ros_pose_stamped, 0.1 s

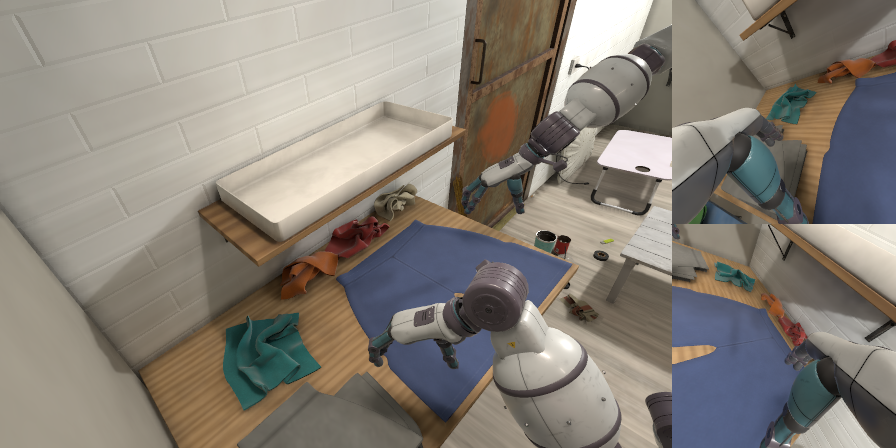R 619 -419 167, 0 0 -100, 100 0 0, 119, tips 21 -13 152, 30 130 154, 6 130 155. L 821 97 166, 0 0 -100, -100 0 0, 119, tips 21 13 152, 30 -130 154, 6 -130 154. Base. Camera 817 529 844, 23 -76 -61, -97 -20 -11
right_pose: {position: {x: 0.6192, y: -0.4185, z: 0.1667}, orientation: {x: -0.707, y: -0.707, z: -0.001, w: 0.001}}
right_gripper: {position: 0.1190}
right_thumb: {thumb_x: 0.0213, thumb_y: -0.0135, thumb_z: 0.1519}
right_index: {index_x: 0.0300, index_y: 0.1296, index_z: 0.1536}
right_middle: {middle_x: 0.0057, middle_y: 0.1302, middle_z: 0.1545}
left_pose: {position: {x: 0.8215, y: 0.0970, z: 0.1656}, orientation: {x: -0.707, y: 0.707, z: 0.001, w: 0.001}}
left_gripper: {position: 0.1190}
left_thumb: {thumb_x: 0.0214, thumb_y: 0.0135, thumb_z: 0.1519}
left_index: {index_x: 0.0299, index_y: -0.1296, index_z: 0.1536}
left_middle: {middle_x: 0.0058, middle_y: -0.1301, middle_z: 0.1545}
base: {forward: 0.0000, left: 0.0000, turn_left: 0.000}

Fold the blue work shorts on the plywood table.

right_pose: {position: {x: 0.6200, y: -0.4170, z: 0.1670}, orientation: {x: -0.707, y: -0.707, z: 0.000, w: 0.000}}
left_pose: {position: {x: 0.8222, y: 0.0986, z: 0.1649}, orientation: {x: -0.707, y: 0.707, z: 0.000, w: 0.000}}
base: {forward: -0.0080, left: -0.0105, turn_left: 0.000}
